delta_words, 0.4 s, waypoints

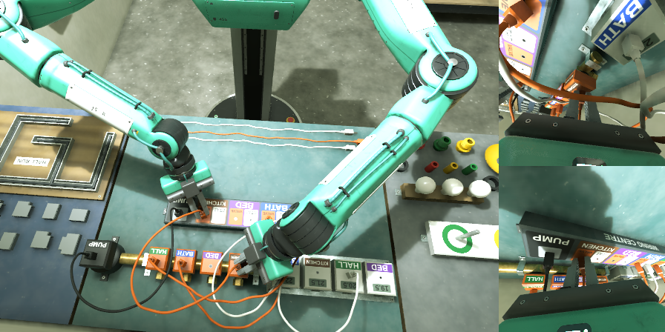R -124 693 213, 25 82 -51, 90 0 44, 12. L -20 659 79, -56 80 -21, 35 0 -94, 12. Base. Camera 747, 0 90 44, 100 0 0

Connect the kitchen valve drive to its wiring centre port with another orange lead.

R up 2 tipaway 0 open 15 L up 2 away 1 tipaway 0 open 10 B500500500
